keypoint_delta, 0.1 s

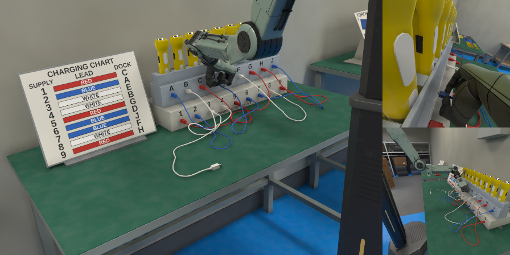R 70 483 1499, -17 92 34, 88 -1 47, 0, tips 21 42 129, 25 68 131, 8 54 76, -13 52 67. Base. Camera 599, -3 40 92, 100 7 0

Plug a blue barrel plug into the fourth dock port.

R494499509503500503495500499t506521489i504480487m500499501r500500500 B500500500
